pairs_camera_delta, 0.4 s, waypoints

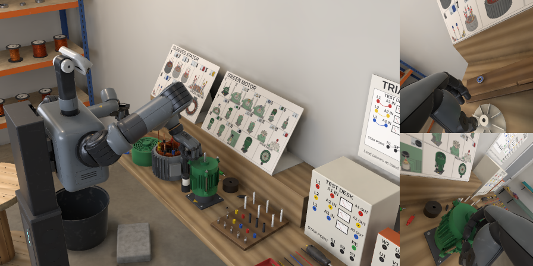R -36 113 2102, -1 88 47, 89 22 -40, 0, tips 17 32 108, 24 53 109, 6 44 75, -13 40 66. L -386 -46 2524, 0 88 48, -22 46 -86, 36, tips 17 -20 123, 26 -73 125, 6 -73 125, -13 -40 67. Base. Camera 1292, 0 -88 -48

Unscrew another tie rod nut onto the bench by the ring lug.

R: position x=+2 y=+0 z=+2 rotation rx=+0.0 ry=-17.3 rz=-9.5 grip=-1 thumb thumb_x=+1 thumb_y=+8 thumb_z=-2 index index_x=+0 index_y=-2 index_z=-2 middle middle_x=+0 middle_y=+0 middle_z=-5 ring ring_x=+0 ring_y=+0 ring_z=-5 | L: position x=+0 y=+0 z=+0 rotation rx=+0.0 ry=+0.0 rz=+0.1 grip=-1 thumb thumb_x=+0 thumb_y=+0 thumb_z=+0 index index_x=+0 index_y=+1 index_z=+0 middle middle_x=+0 middle_y=+0 middle_z=+0 ring ring_x=+0 ring_y=+0 ring_z=+0 | base forward=+0 left=+0 turn_left=+0.0
